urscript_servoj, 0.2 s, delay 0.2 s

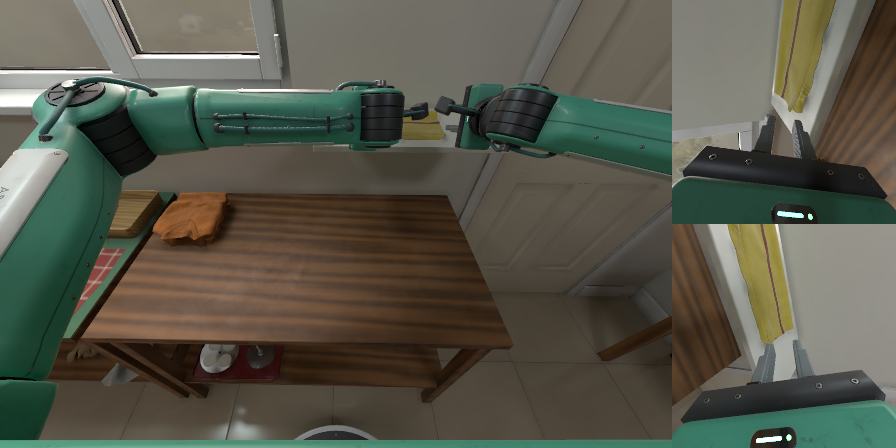R joints 108 56 -101 113 -141 56 -13, 718 -265 429, 91 5 -40, 40 -3 91, 26. L joints 102 10 -94 94 35 -88 -2, 716 -46 426, 91 10 -41, -42 4 -91, 25. Torso joints 646. Base. Head 0 45. Camera 137 -2 680, 70 0 -71, 0 -100 0
servoj([1.8808, 0.9780, -1.7690, 1.9738, -2.4665, 0.9755, -0.2272]) # right
rq_move(194) # right
servoj([1.7781, 0.1747, -1.6394, 1.6384, 0.6195, -1.5423, -0.0436]) # left
rq_move(196) # left
set_torso([0.646])
set_base([0.000, 0.000, 0.0000])
set_head([-0.0005, 0.7849])

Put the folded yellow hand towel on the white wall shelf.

servoj([1.8944, 1.0132, -1.7699, 1.9962, -2.4200, 0.9828, -0.2590]) # right
rq_move(142) # right
servoj([1.7837, 0.2274, -1.6395, 1.7014, 0.6229, -1.5517, -0.0403]) # left
rq_move(144) # left
